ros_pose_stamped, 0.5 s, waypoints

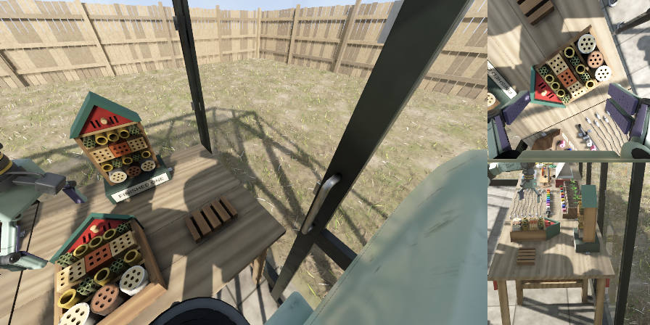R 570 148 250, 0 0 -100, -86 50 0, 120. Base. Camera 224 -50 562, 61 -45 -65, -59 -80 0
pose: {position: {x: 0.5704, y: 0.1479, z: 0.2500}, orientation: {x: -0.498, y: 0.867, z: -0.001, w: 0.000}}
gripper: {position: 0.1200}
base: {forward: 0.0000, left: 0.0000, turn_left: 0.000}

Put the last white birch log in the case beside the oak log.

finished: true
